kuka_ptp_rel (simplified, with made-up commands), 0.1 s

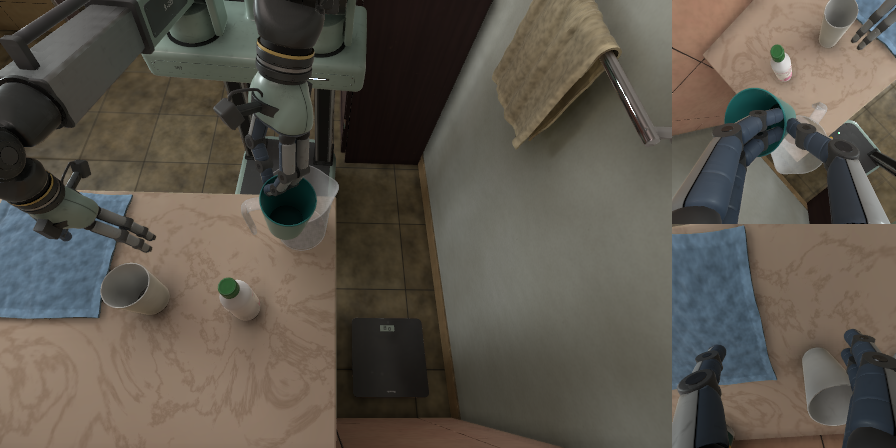R joints 0 102 227 0 -102 -90, 682 -170 103, 0 0 -100, 0 100 0, 126, tips 0 -75 146, 12 74 147, -12 74 147. L joints 2 120 173 9 -101 48, 644 150 280, 33 -15 -93, -66 -74 -12, 1, tips 0 10 145, 12 -9 147, -12 -7 147. Torso joints 678. Camera 894 235 668, -44 2 -90, -6 100 5

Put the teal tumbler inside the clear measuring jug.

L: PTP_REL {A1 0.42, A2 0.75, A3 -12.5, A4 0.64, A5 -1.56, A6 0.75}
L: GRIP(0.0)
